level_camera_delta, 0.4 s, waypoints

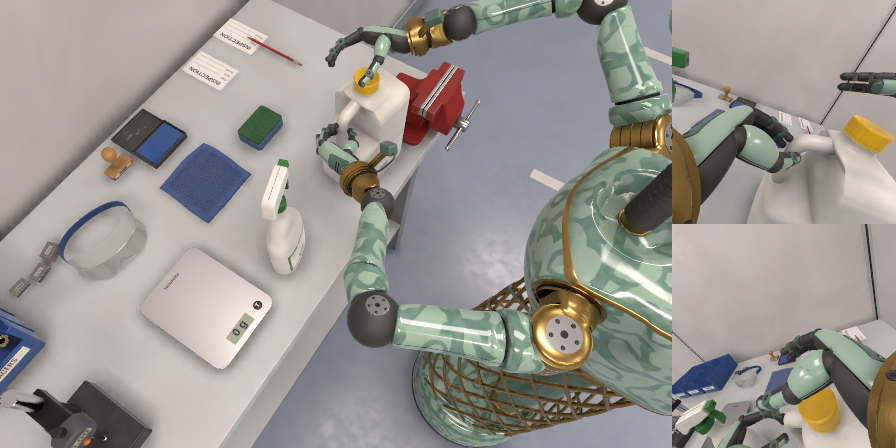R 9 660 619, -66 31 -68, -70 6 71, 64, tips 12 1 105, 18 77 106, 3 77 106. L -1 765 565, 21 37 90, 97 0 -23, 17, tips 13 -26 105, 18 -55 106, 3 -56 106. Camera 969, -2 90 44, 100 2 0

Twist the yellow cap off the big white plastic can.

R515499503508553465499t500501500i500500500m500500500 L502500501500500500501t500502500i500500500m500502500
